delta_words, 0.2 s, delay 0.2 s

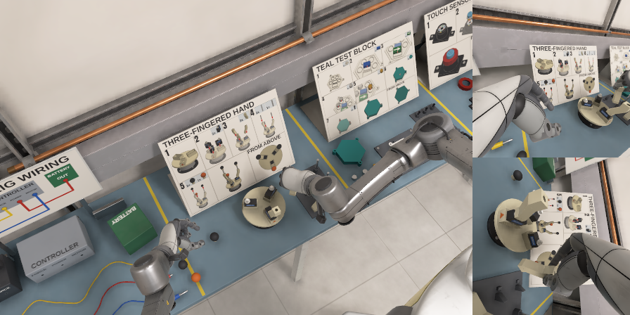R 125 1263 688, 18 78 60, -96 0 29, 3, tips 17 38 133, 17 67 135, 7 48 68, -11 47 60. L -171 1215 484, 60 77 23, 36 1 -93, 16, tips 15 -28 134, 17 -74 136, 7 -46 80, -11 -44 71. Camera 1407, -4 85 52, 100 5 0

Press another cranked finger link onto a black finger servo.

R left 28 up 15 near 8 ccw 19 close 3t505540479i509458476m500500500r500499500 L right 0 close 1t500500500i500500500m500500500r500500499
